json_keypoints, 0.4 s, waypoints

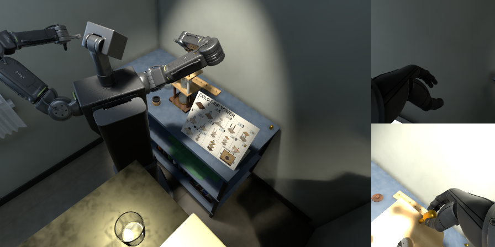R 284 -558 1132, 4 1 -100, 29 -96 1, 14, tips 12 25 104, 20 51 105, 5 53 105, -8 35 47, -18 35 43. L 519 119 1262, 32 6 -95, -93 -15 -32, 33, tips 12 -17 105, 20 -62 106, 6 -62 105, -9 -34 55, -18 -33 50. Base. Camera -721 74 1952, 53 -33 -78, -47 -88 4
{"right": {"points": [278.8, -558.2, 1251.6, 278.7, -541.1, 1131.6, 288.5, -573.9, 1131.8], "thumb": [11.9, 25.2, 104.2], "index": [19.7, 51.0, 105.1], "middle": [5.5, 53.2, 105.1], "ring": [-8.2, 34.9, 47.3], "little": [-18.3, 35.1, 42.6]}, "left": {"points": [481.4, 111.7, 1375.7, 494.9, 115.2, 1253.7, 544.1, 123.0, 1270.7], "thumb": [12.3, -16.5, 104.8], "index": [20.0, -61.6, 105.8], "middle": [5.5, -62.1, 105.2], "ring": [-8.5, -33.9, 55.3], "little": [-17.7, -32.9, 49.9]}, "base": [0.0, 0.0, 0.000]}

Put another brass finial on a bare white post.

{"right": {"points": [278.8, -556.9, 1230.0, 280.9, -546.3, 1110.1, 286.7, -566.0, 1110.2], "thumb": [13.8, 36.2, 101.2], "index": [19.1, 46.5, 102.9], "middle": [4.5, 46.2, 102.1], "ring": [-8.3, 35.0, 47.2], "little": [-18.1, 35.1, 42.6]}, "left": {"points": [481.6, 111.6, 1375.7, 495.3, 114.9, 1253.7, 544.1, 122.7, 1270.6], "thumb": [12.4, -16.4, 104.8], "ring": [-8.7, -34.0, 54.4], "little": [-17.4, -32.9, 50.1]}}
